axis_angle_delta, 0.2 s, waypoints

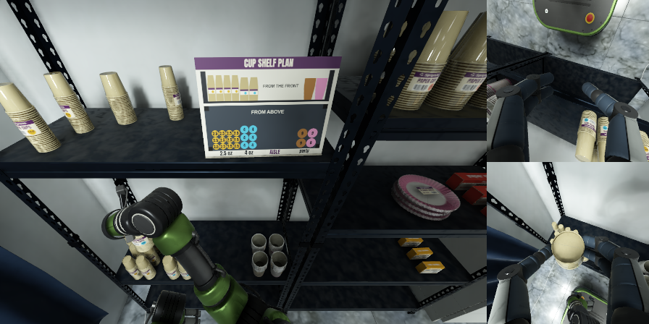R 438 318 1140, 58 39 -72, 50 -86 -6, 42, tips 0 -29 144, 12 28 146, -12 30 147. L 292 201 722, 10 -32 -94, -8 94 -33, 43, tips 0 31 145, 12 -29 146, -12 -30 147. Base. Head 0 38. Camera 118 2 1597, 79 0 -62, 0 -100 0

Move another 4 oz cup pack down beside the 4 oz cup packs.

right position: 2.9 -1.1 -6.1; rotation: -0.72 -0.61 0.33 1.4; gripper: 2.7; thumb: 0.0 1.4 -0.4; index: 0.0 -1.2 -0.3; middle: 0.0 -1.4 -0.3
left position: 0.0 0.0 0.0; gripper: 4.4; thumb: 0.0 0.0 0.0; index: 0.0 0.0 0.0; middle: 0.0 0.0 0.0
base: 0.0 0.0 0.0
